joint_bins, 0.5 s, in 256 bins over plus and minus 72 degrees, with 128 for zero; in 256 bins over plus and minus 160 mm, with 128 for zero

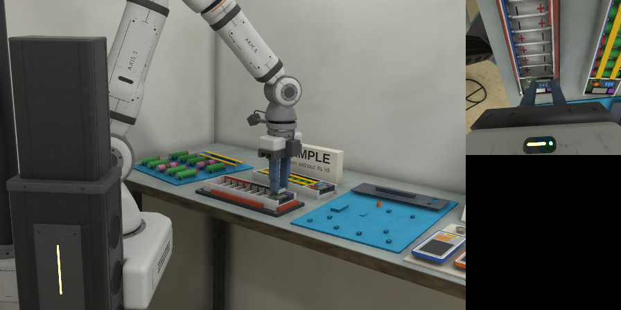R joints 67 13 126 0 41 -121, 213 -369 872, 0 0 -100, 81 -59 0, 29. Torso joints 400. Camera -1035 -352 1257, 97 7 -25, 8 -100 1

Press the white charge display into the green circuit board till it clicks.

128 129 129 128 126 128 102 128
